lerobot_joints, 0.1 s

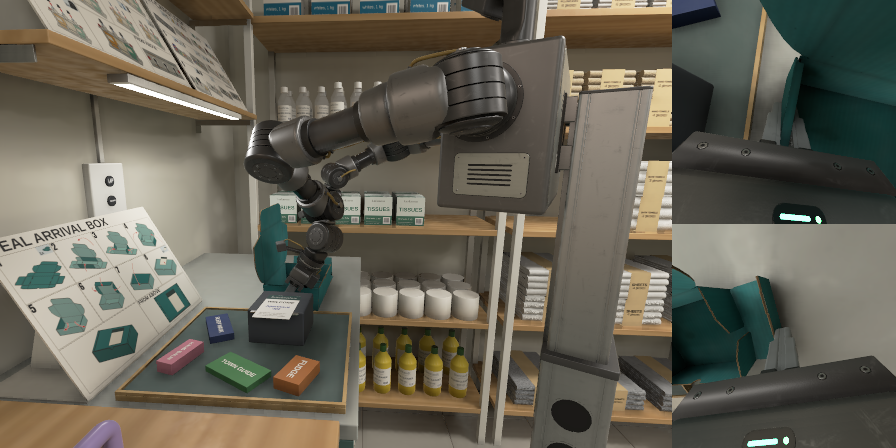R joints 86 11 -121 63 -46 13 -57, 637 -118 63, 8 22 -97, 43 -89 -17, 0. L joints 80 8 -124 96 -72 -42 31, 529 165 23, 48 24 -85, 45 -89 0, 9. Torso joints 866. Base. Camera -81 819 396, 55 -81 -18, -83 -56 1
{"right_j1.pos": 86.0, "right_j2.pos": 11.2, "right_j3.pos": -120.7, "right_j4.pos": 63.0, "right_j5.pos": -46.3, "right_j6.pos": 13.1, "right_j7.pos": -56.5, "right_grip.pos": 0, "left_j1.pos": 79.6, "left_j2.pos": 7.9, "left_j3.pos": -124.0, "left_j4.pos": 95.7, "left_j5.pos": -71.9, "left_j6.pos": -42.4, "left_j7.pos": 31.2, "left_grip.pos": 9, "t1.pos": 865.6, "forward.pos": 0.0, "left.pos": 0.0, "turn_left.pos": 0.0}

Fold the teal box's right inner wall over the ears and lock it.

{"right_j1.pos": 82.9, "right_j2.pos": 11.8, "right_j3.pos": -119.3, "right_j4.pos": 58.9, "right_j5.pos": -43.3, "right_j6.pos": 18.9, "right_j7.pos": -58.8, "right_grip.pos": 0, "left_j1.pos": 78.4, "left_j2.pos": 6.9, "left_j3.pos": -125.6, "left_j4.pos": 94.8, "left_j5.pos": -72.3, "left_j6.pos": -45.3, "left_j7.pos": 32.4, "left_grip.pos": 6, "t1.pos": 864.9, "forward.pos": 0.0, "left.pos": 0.0, "turn_left.pos": 0.0}
